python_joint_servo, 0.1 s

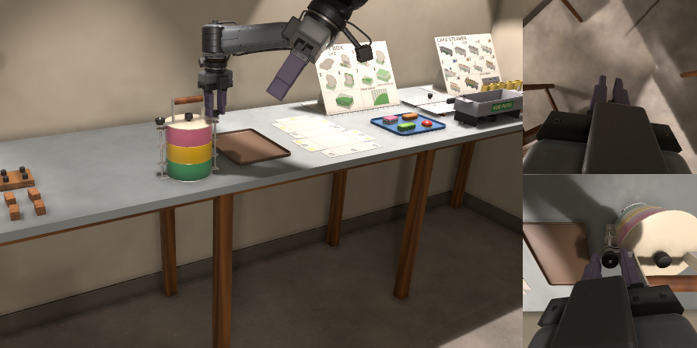R joints 4 -11 36 90 74 -79 142, 299 -431 990, 0 0 -100, 95 32 0, 34. L joints 73 64 -96 136 -62 -52 115, 411 246 1239, 56 0 -83, -47 -83 -32, 14. Torso joints 751. Base. Camera 777 1030 1469, -37 -84 -41, -92 38 4
right.servo_j([0.075, -0.184, 0.623, 1.563, 1.291, -1.372, 2.482])
right.gripper.move(0.034)
left.servo_j([1.275, 1.118, -1.684, 2.375, -1.082, -0.907, 2.008])
left.gripper.move(0.014)
torso.move(0.751)
base.move(0.000, 0.000, 0.000)

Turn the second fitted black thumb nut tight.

right.servo_j([0.011, -0.150, 0.555, 1.585, 1.171, -1.428, 2.288])
